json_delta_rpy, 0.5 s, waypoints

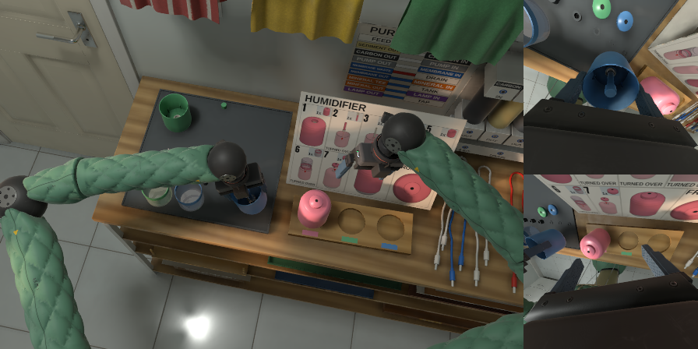R 600 -398 231, 0 24 -97, 0 -97 -24, 104. L 613 -116 133, 2 -19 -98, 11 -98 19, 83. Base. Camera 147 -117 1330, 39 -3 -92, -8 -100 0

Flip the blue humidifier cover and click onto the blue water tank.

{"right": {"position": {"x": 0.5, "y": 137.3, "z": 40.6}, "rotation": {"roll": 32.5, "pitch": 0.1, "yaw": 0.1}}, "left": {"position": {"x": -3.6, "y": 56.3, "z": 81.2}, "rotation": {"roll": -33.6, "pitch": -2.0, "yaw": -1.6}, "grip": 0.66}}
